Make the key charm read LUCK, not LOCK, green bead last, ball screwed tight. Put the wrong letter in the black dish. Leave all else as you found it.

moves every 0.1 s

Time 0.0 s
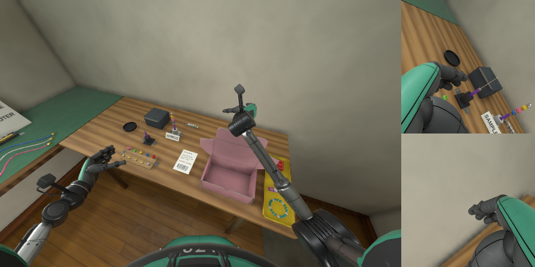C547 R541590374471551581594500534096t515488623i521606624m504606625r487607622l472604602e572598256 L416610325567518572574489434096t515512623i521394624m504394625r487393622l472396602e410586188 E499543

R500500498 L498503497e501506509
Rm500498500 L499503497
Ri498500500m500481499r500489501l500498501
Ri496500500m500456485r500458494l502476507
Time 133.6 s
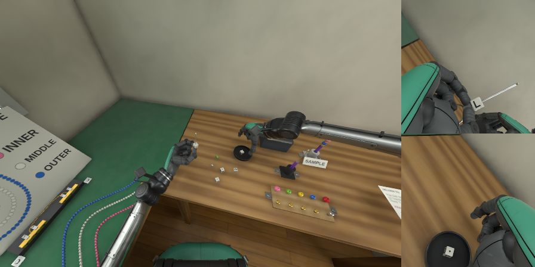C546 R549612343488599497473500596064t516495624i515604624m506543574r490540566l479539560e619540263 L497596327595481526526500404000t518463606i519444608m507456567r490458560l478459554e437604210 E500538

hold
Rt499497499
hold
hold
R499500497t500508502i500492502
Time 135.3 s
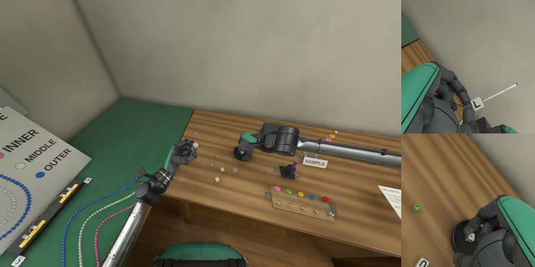C546 R543613330494600500482499598015t515525625i515567626m506543574r490540566l479539560e620542261 L497596327595481526526500404000t518463606i519444608m507456567r490458560l478459554e437604210 E500538

R492501485500503498500t500503499i500497499l501500500
R493501486500503498500t501507499i501495499m500500498r500500498l500500499
R494502487500503498500t500499500i500501500m500499500r501500500l499500500
R494502488500503498500t500501500i500498500l500500499
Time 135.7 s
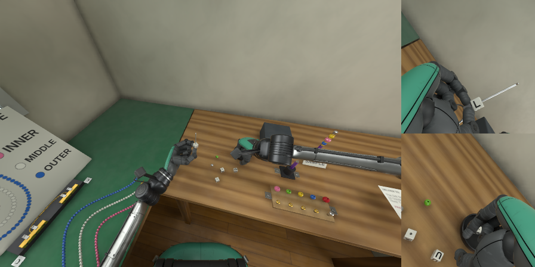C546 R540614324497600500487500599008t516529624i516562625m507543573r490540565l478539559e619544262 L497596327595481526526500404000t518463606i519444608m507456567r490458560l478459554e437604210 E500538

R494502489t499498501i499504501m500500501r500500501l500500501e497499505
R495503490500501499500e497500504
R496503492500502499500
R497505493500502499500
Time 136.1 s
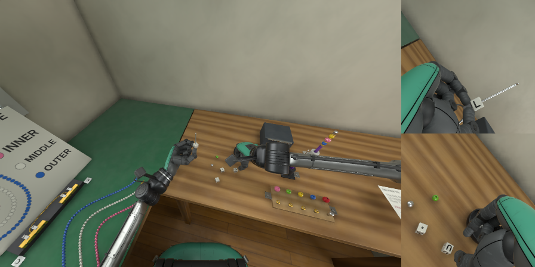C546 R538615320499600500490500599012t515527624i515566626m507543574r490540566l478539560e618544264 L497596327595481526526500404000t518463606i519444608m507456567r490458560l478459554e437604210 E500538

R498506495
R499506498500500499500
R499505500
R500503500
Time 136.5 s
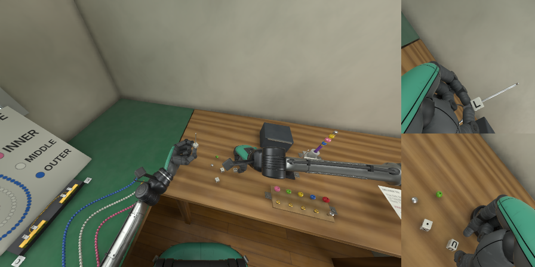C546 R537617319500600500491500600012t515527625i515566626m507543574r490540566l478539560e617546265 L497596327595481526526500404000t518463606i519444608m507456567r490458560l478459554e437604210 E500538

hold
hold
hold
R500508502500499500500
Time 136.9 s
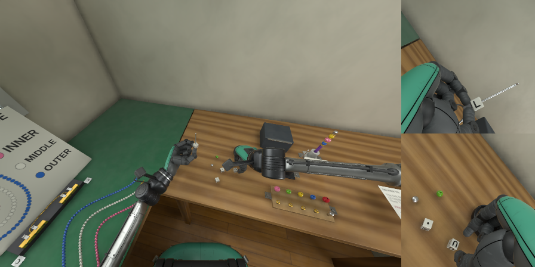C546 R537618319500600500491500600012t515527625i515566626m507543574r490540566l478539560e617546264 L497596327595481526526500404000t518463606i519444608m507456567r490458560l478459554e437604210 E500538

R500515505500498500500
R499517504
R500514503
R500511500
